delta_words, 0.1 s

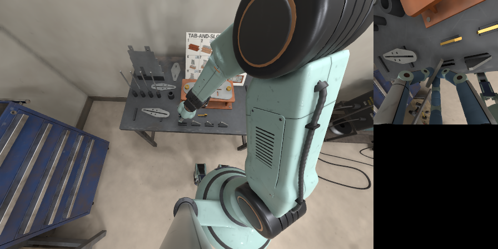R -28 648 311, -29 95 13, 57 28 -77, 3, tips 0 -13 146, 4 5 146, -8 5 145. Base. Camera 1500, 0 93 37, 100 0 0

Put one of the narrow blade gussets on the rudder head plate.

R right 3 up 15 away 6 tipaway 6 ccw 16 tipright 4 close 3t500509495i491492493m509494494 B500500500
